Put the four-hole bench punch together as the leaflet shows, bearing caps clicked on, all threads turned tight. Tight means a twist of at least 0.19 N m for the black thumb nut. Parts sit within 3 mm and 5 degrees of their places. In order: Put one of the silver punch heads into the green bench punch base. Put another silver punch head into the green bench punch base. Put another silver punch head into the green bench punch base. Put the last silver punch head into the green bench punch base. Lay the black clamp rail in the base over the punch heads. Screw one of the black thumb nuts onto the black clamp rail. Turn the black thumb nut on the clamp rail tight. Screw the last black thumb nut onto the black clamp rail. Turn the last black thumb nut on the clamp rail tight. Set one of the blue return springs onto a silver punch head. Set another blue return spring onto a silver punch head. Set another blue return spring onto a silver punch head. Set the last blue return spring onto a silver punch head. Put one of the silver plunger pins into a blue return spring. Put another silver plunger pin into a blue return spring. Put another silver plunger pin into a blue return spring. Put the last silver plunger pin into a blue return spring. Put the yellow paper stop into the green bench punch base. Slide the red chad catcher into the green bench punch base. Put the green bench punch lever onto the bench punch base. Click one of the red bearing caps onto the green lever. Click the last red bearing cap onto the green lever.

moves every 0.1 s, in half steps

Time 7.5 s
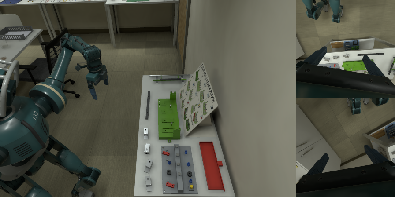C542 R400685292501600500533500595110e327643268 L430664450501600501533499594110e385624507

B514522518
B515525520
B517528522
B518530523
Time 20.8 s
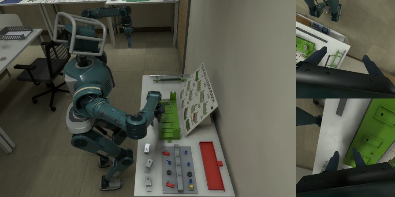C542 R498735450501600501587499550040e478659383 L457664578500600501482500598110e389625607

R462506395500556500500
R463504393499556502500
R464504396499554502500
R465504400499552502500
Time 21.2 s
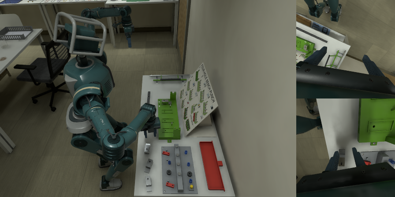C542 R490736427501600501599499510040e456665364 L457664578500600501482500598110e389625607

R469504414497546500500
R479502439497532500500
R489500464499518502500
R495500482499508502500
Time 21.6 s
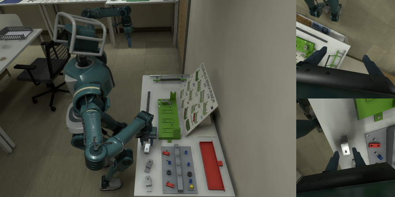C542 R486736415501600500599499489040e439671357 L457664579500600501482500598110e389625607

R497502492500504500500
hold
R501500498
hold
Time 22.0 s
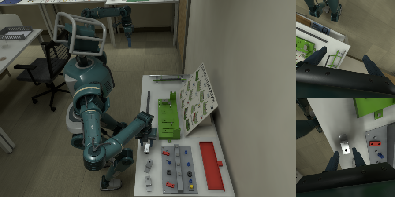C542 R486736414501600500599499488040e437671357 L457664578500600501482499598110e389625607

hold
R498518499497500500500
R500536497
R501540498498498499500
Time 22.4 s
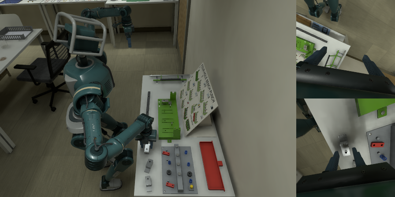C542 R486741414501600499599499488040e439671357 L457664578500600501482499598110e389625607

R501534498
R498530499
R498526499
R500518500
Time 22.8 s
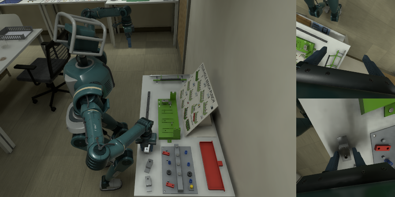C542 R486747414501600499599498488040e440671358 L457664578500600501482499598110e389625607

R500510500500500500477
hold
hold
hold
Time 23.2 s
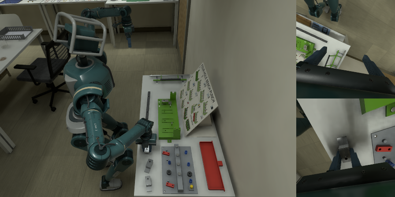C542 R486748414501600499599498488026e441671358 L457664578500600501482499598110e389625607

hold
R500492500
R502482507500504500500
R516470536500520500500
R530460566500538500500
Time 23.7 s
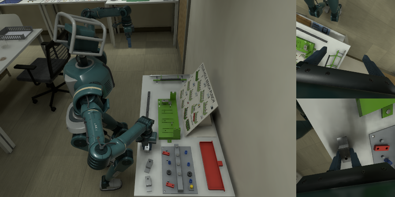C542 R487745417501600499598499482026e444670359 L457664578500600501482499598110e389625607

R538460587500552500500
R541466595501556498500
R544476598501558498500e604470570
R545484601501560498500e597474577
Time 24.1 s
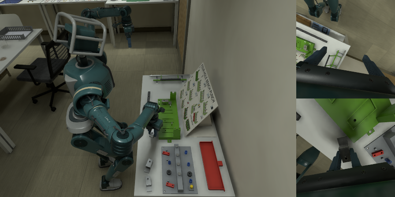C542 R496738437501600498583498445026e467664371 L457664578500600501482499598110e389625607

R545488601501562498500e589482586
R543490602501562498500e578488587
R545490601501560498500e566490588
R545490601501560498500e558494594
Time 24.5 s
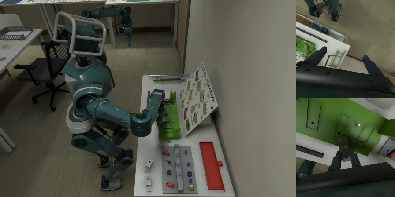C542 R506736460500600498550498413025e484661391 L457664578500600501482499598110e389624607

R546488599501560498500e548494593
R543488596501558498500e540500591
R535492579501548498500e527498575
R526498558501536498500
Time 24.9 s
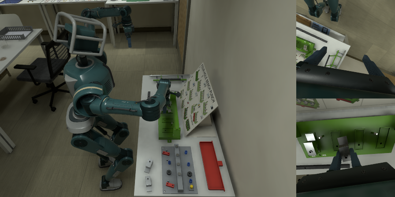C542 R514734480500600499510499401025e493661410 L458664579500600501482499598110e389624607

R516504536500524500500
R510508519500512500500
R506506508501506498500
R502504501
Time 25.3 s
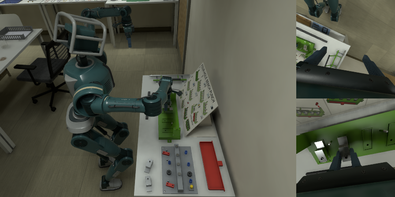C542 R517735486500600499498499400025e495662416 L457664579500600501482499598110e389624607

R500504500
hold
R500500500
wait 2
R497500500
